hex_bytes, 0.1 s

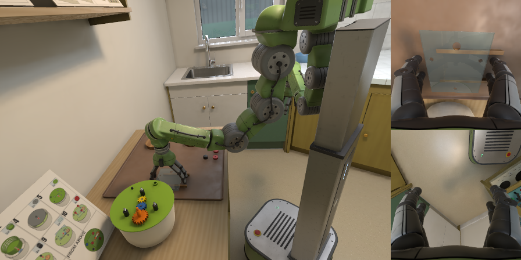R 536 612 1251, 0 100 0, -71 0 -70, 126, tips 18 -74 147, 18 74 147, -18 74 147, -18 -74 147. L -192 625 699, 0 100 0, 99 0 -13, 126, tips 18 73 147, 18 -73 147, -18 -74 146, -18 73 146. Base. Camera 647, -6 49 87, 99 12 0

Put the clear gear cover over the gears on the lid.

8008008008008008000008008008008008008008008008008008008008008008008008008000A58007F380180080E8028008008008007F37F9800800800
